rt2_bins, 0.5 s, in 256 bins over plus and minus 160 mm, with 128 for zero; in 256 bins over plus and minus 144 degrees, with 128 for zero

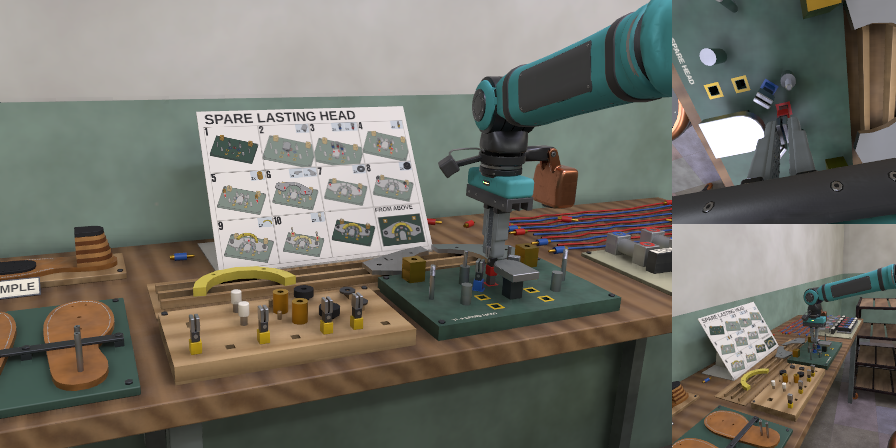R 335 -616 59, 0 0 -100, 57 -82 0, 10. Base. Camera 348 403 379, 23 -93 -28, -97 -24 2

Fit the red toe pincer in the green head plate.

0 127 128 119 128 128 128 255 128 128 128
